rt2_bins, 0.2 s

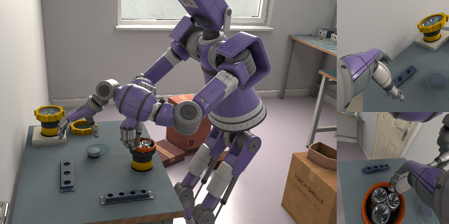R 434 107 110, 0 23 -97, 87 48 12, 0, tips 16 40 124, 21 55 125, 5 54 125, -12 48 121. L 628 42 162, 1 -6 -100, -92 38 -3, 96, tips 15 15 121, 21 -108 123, 4 -109 124, -13 -109 120. Base. Camera 880 1245 794, -42 -82 -40, -90 43 6

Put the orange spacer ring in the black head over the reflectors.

0 129 128 126 125 134 128 255 128 128 128 128 128 128 128 128 128 128 128 128 128 128 128 128 128 128 0 128 128 128 128 128 128 128 128 128 128 128 128 128 128 128
